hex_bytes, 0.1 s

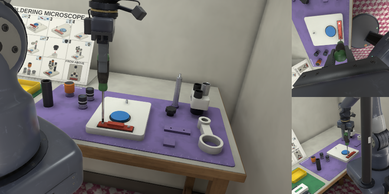R -91 193 573, 0 100 0, 7 0 -100, 31. Base. Camera 1177, 4 43 90, 100 -9 0

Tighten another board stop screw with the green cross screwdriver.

8037FA8008137FCAC0CDC800800800
